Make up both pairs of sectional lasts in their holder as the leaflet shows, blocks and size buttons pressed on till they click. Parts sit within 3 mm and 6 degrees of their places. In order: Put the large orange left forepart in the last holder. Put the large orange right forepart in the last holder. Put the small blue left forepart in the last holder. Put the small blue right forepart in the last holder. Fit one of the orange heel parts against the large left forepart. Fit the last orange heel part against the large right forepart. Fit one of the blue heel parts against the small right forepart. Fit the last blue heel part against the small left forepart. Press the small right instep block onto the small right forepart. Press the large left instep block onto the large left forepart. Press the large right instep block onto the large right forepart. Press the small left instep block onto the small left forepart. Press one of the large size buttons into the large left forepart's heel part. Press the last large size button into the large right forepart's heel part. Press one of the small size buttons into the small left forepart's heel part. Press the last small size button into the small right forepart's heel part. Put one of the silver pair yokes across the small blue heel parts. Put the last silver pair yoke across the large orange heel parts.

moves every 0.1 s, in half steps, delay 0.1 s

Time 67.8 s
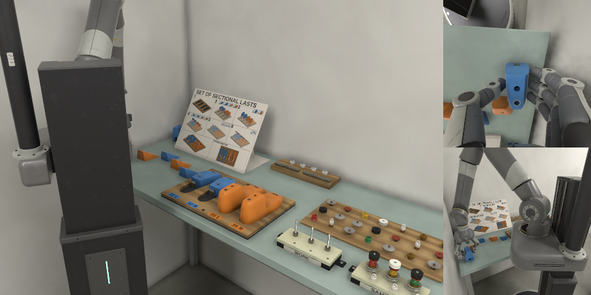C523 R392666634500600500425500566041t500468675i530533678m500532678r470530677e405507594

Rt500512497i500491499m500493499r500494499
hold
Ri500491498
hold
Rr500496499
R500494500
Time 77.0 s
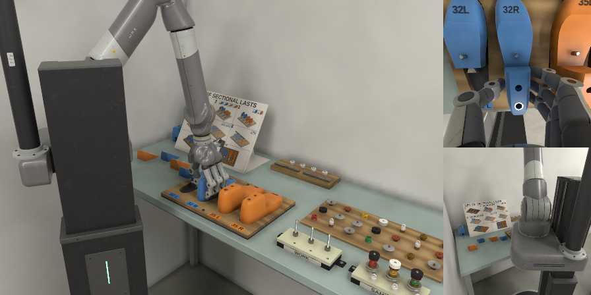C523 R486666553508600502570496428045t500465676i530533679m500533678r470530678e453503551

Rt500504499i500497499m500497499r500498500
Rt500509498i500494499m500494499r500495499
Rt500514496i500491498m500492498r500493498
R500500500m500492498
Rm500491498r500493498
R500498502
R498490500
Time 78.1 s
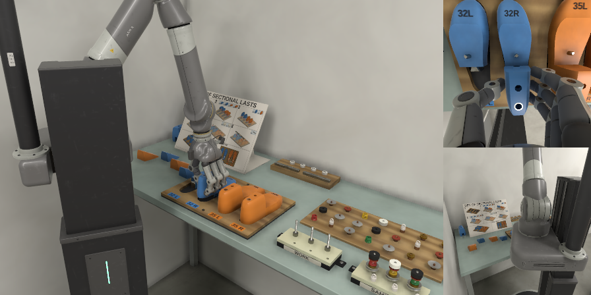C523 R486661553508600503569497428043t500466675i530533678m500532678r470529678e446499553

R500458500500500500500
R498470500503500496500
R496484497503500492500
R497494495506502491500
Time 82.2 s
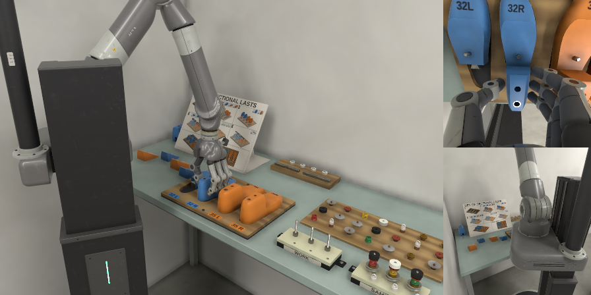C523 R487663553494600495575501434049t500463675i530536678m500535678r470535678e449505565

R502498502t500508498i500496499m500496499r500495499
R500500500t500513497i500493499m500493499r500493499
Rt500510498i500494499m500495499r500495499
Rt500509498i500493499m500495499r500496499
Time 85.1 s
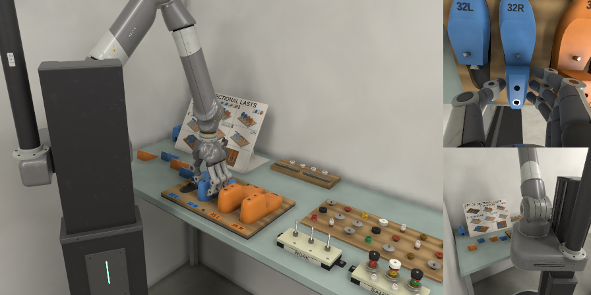C523 R487662553499600500574501433049t500464675i530538678m500536678r470532677e448502560

R492414523500490500500t500511501i500487500m500488500r500490501
R483404546500478500500i500488500m500488500
R474426575498456500500t500505500i500494500m500495500r500495500
R465458599498434500500t500502500m500499500r500499500
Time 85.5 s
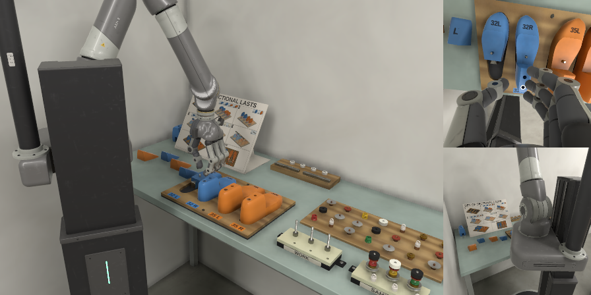C523 R483644563500600500585500447029t500473676i530526678m500525678r470524678e429492558

R463482611500424502500t500505498i500497499m500498499r500497499
R464496609500424502500t500503500i500497500m500497500r500498500
R462500609500424500500t500504499i500497499m500498499r500497499
R462500609500424500500t500508498i500496499m500496499r500496499
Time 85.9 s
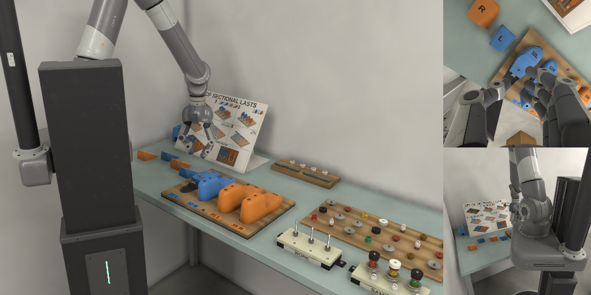C523 R475642587500600499600500504024t500476676i530524678m500523678r470522678e423492563

R462500609502422500500t500500501i500499500m500499500r500501500
R462500609502424502500t500498501
R464500607502424502500r500502501
R464500609502424500500
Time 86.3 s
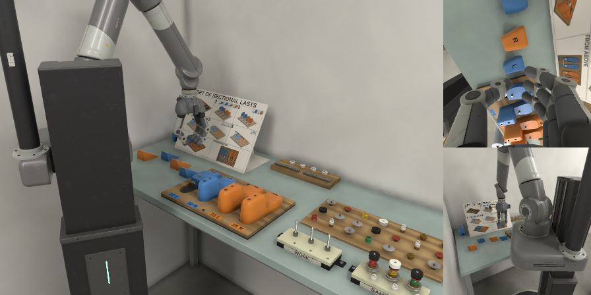C523 R467641612500600499580501560023t500476676i530522678m500522678r470522678e423495570

R462500609502424500500
R462500609502424500500
R464500609502426500500
R465500612502426500500
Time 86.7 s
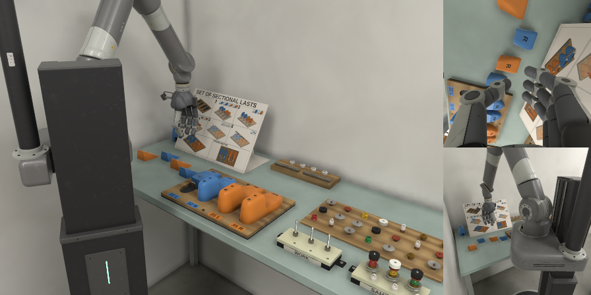C523 R458642636500600499533501594023t500476676i530523678m500522678r470523678e423500579

R467502614502424500500e520536544
R470504619502424500500
R472506621502424500500
R469508622502424500500
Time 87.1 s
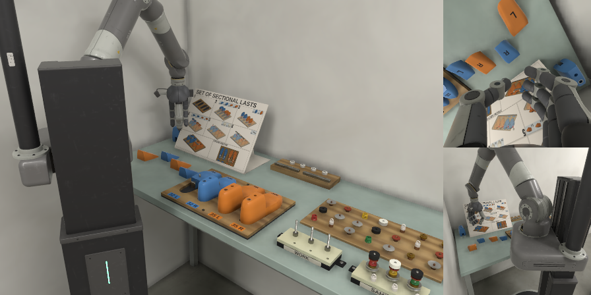C523 R451642663500600500474501597023t500476676i530523678m500522678r470523678e427510591

R470512620502424500500
R472518617502426500500
R478524587502446500500
R484526554502470500500
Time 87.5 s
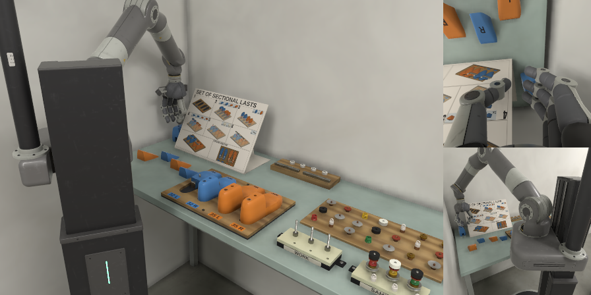C523 R445646687500600499429500571023t500476676i530523678m500523678r470523678e430526605

R493522529502488498500
R497520518
R498518510502500500500
R497514504
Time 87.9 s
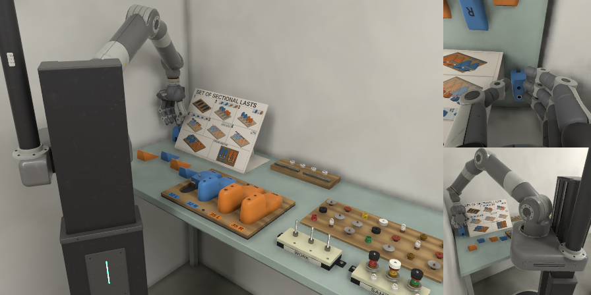C523 R444651692500600500426500567023t500476676i530523678m500523678r470523678e430531608

hold
hold
hold
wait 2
R505500497t500492500i500507500m500507500r500507500
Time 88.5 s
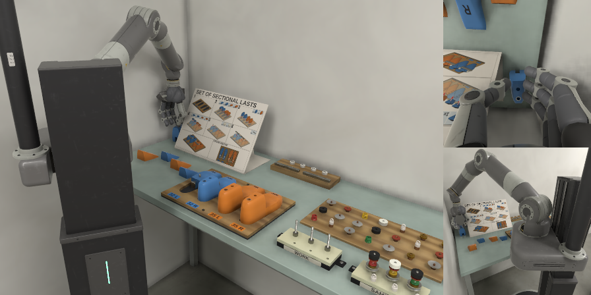C523 R444652692500600500426500567023t500476676i530523678m500522678r470523678e430532609

R511500496t500485500i500514500m500515500r500514500
R514500492i500513500m500513500
R514500490t500490500
R515500486t500493500
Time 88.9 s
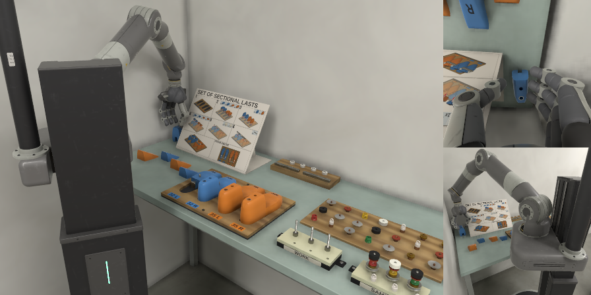C523 R446652691500600500426500567049t500463676i530536678m500536678r470536678e431531608

R515500486
R515500486t500496500
R512500488
R510500492t500497500
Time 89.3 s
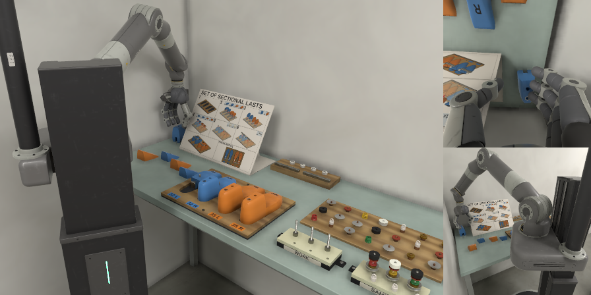C523 R449652688500600500426500567053t500460676i530537678m500537678r470536678e433530606

R507500495
R498500502502500500500t500498500
R490498510504500503500t500499500
R480498519503500505500t500501500
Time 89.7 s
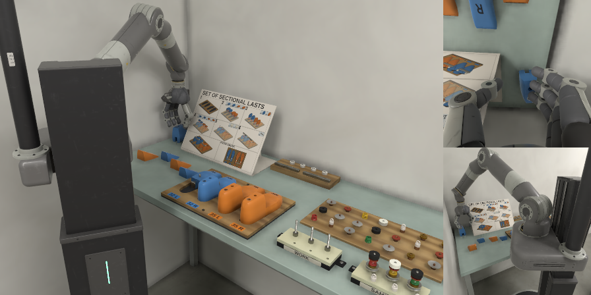C523 R449652688499600502426498567055t500458676i530537678m500537678r470536678e433529606

R477500524503500505500t500502500
R483500523505500505500
R490500519505500505500
R498498512t500501500
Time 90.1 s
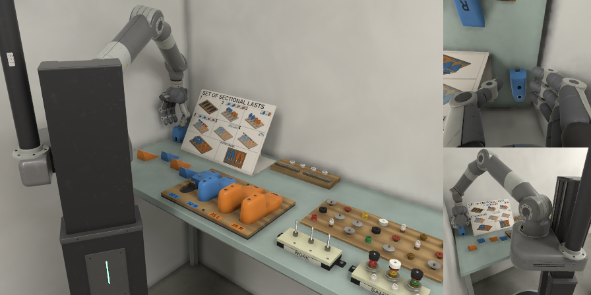C523 R445652693495600505426493567053t500460676i530537678m500537678r470536678e433532607

R499500508
hold
hold
hold
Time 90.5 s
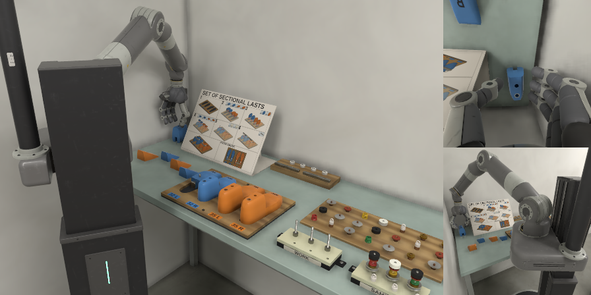C523 R445652694495600505426493567053t500460676i530537678m500537678r470537678e433532607

R504502509
R509506516
R514516521
R518524522
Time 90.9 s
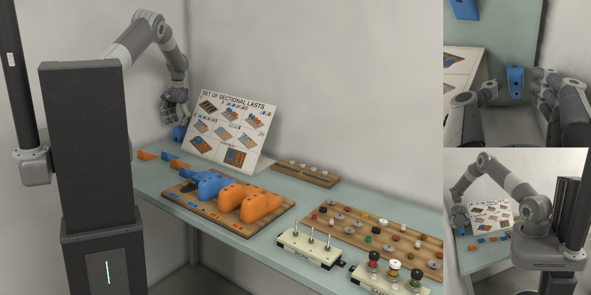C523 R447653697495600505426493567053t500460676i530537678m500537678r470537678e434536609

R513534517
R508538510
R505536505
R504534503t500504500i500496500m500496500r500496500
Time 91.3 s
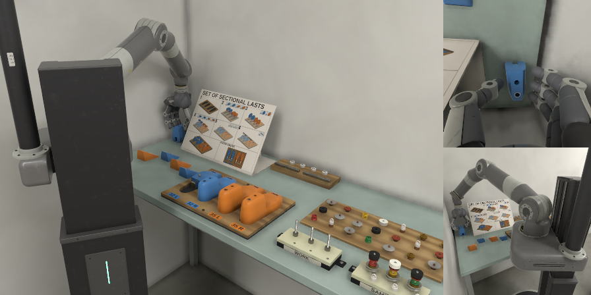C523 R449661700495600505426493567053t500460676i530537678m500537678r470537678e435544613

R502528502500498498500t500505500
R502518502498496498500t500501500i500499500m500500501r500499500
Rt500504499i500498500m500498500r500497499
R498502498t500502500r500499500
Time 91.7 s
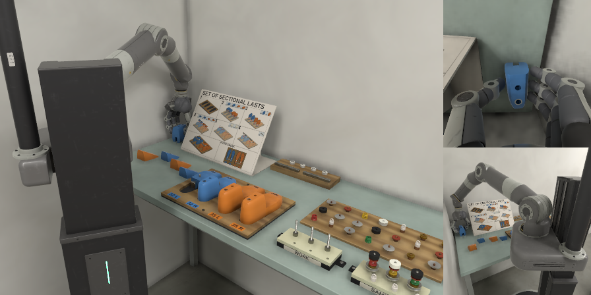C523 R450666700495600503425494565047t500464676i530534678m500534678r470533678e435547614

Rt500505499i500497499m500497499r500497499
Rt500502500i500497500m500497500r500497500
Ri500495500m500495500r500495500
Rt500499500i500501500m500501500
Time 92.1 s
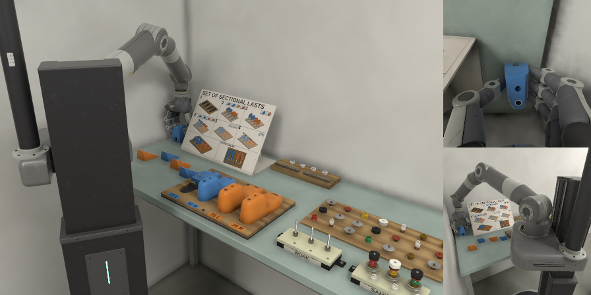C523 R449666700496600504425494565042t500466676i530531678m500531678r470530678e435547614

R500500500m500501500r500495500
Rt500505499i500498499m500498499r500499499
Rt500511498i500494499m500494499r500497499
Rt500515496i500492498m500492498r500496498
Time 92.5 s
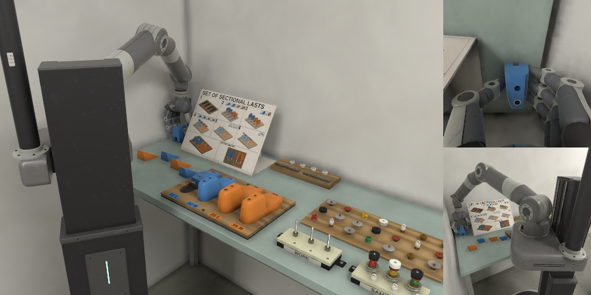C523 R450666700496600504425494565041t500466675i530531678m500531678r470528678e435547614

Ri500493499r500495499
Ri500492499m500493499r500494499
hold
hold
R500488500
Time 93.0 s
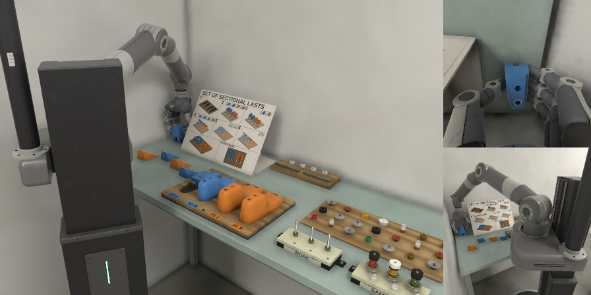C523 R450666700495600504425494565040t500467675i530531678m500530678r470528678e435547614

R498474500
R498458498
R497444493
R492436488
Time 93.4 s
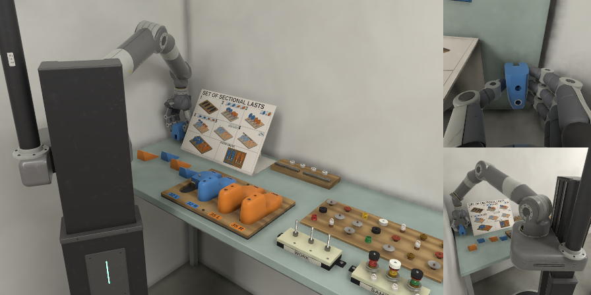C523 R449659700496600504425494565040t500467675i530531678m500530678r470528678e434541612

R486438479
R480442468500502500500
R477448457500506500500
R475460449500514500500
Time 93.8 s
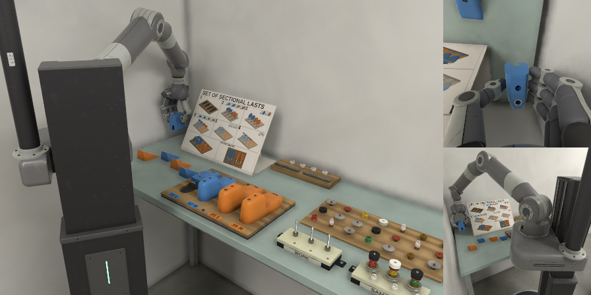C523 R446646694496600505425494566040t500467675i530531678m500530678r470528678e432527605

R474472440498524500500
R486484424498544500500
R498492410500564502500
R509494406500572502500
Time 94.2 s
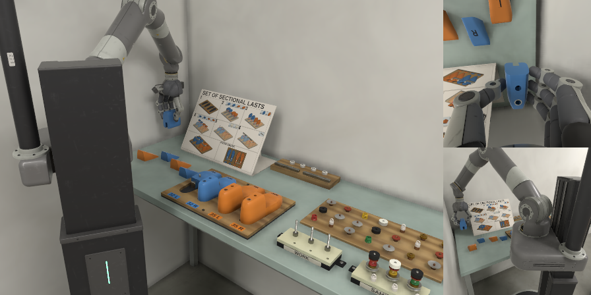C523 R442641679497600506446494584040t500467675i530531678m500530678r470528678e427513595

R517496408498572500500
R521500408498572500500
R523500409498572502500
R523498407498572502500
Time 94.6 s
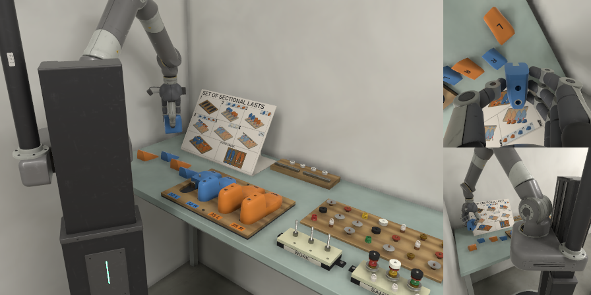C523 R446641658500600506499494600040t500467675i530531678m500530678r470528678e422503585

R523498409498572500500
R521498408498572500500
R523498409500570500500e487474461
R523498409500570500500e488476463
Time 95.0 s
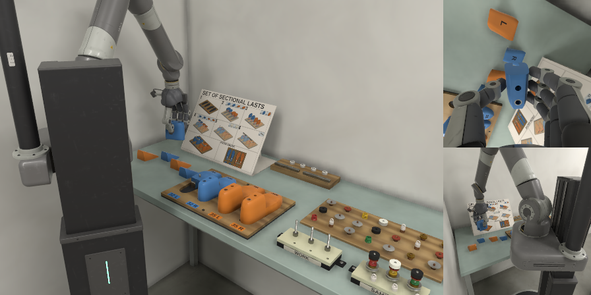C523 R451641638503600505553494585040t500467675i530531678m500530678r470528678e417496576

R523498409498572500500e485480469
R521498410498572500500
R523498409498572500500
R525498409498570500500
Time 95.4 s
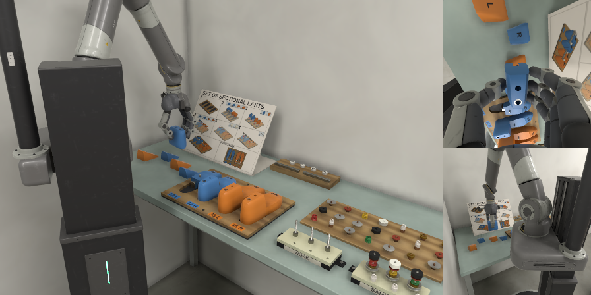C523 R456641617506600503590494543040t500467675i530531678m500530678r470528678e414492569

R523498409498570500500
R523500409498572500500
R523500409498572500500
R523500409498572500500
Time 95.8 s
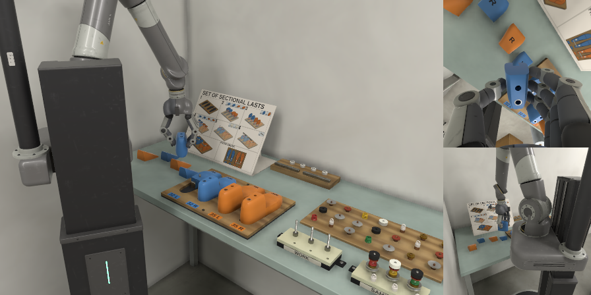C523 R461641596506600499599494489040t500467675i530531678m500530678r470528678e413490563

R525504411498570500500
R525512411498570500500
R522522413498566500500
R516532434498542500500
